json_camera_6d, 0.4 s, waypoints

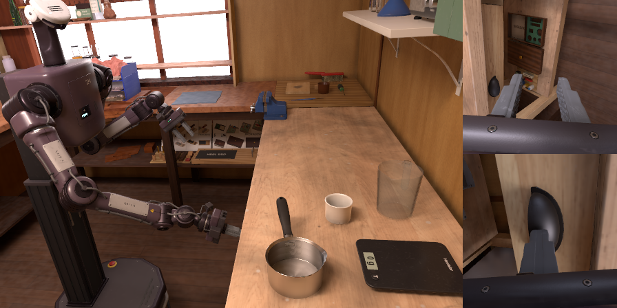R 41 276 1179, 96 28 -3, 24 -86 -44, 0. L -192 -76 1506, 63 73 25, -76 53 36, 40. Base. Camera 1514, -7 -91 -42
{"right": {"position": [0.041, 0.276, 1.179], "rotation": [0.149, -0.420, 0.895, 0.240, -0.863, -0.445], "gripper": 0.000}, "left": {"position": [-0.192, -0.076, 1.506], "rotation": [-0.132, 0.423, -0.896, -0.764, 0.532, 0.364], "gripper": 0.040}, "base": [0.000, 0.000, 0.000]}

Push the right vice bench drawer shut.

{"right": {"position": [0.052, 0.275, 1.182], "rotation": [0.135, -0.425, 0.895, 0.242, -0.862, -0.446], "gripper": 0.000}, "left": {"position": [-0.191, -0.076, 1.507], "rotation": [-0.132, 0.422, -0.897, -0.765, 0.532, 0.363], "gripper": 0.040}, "base": [0.000, 0.000, 0.000]}
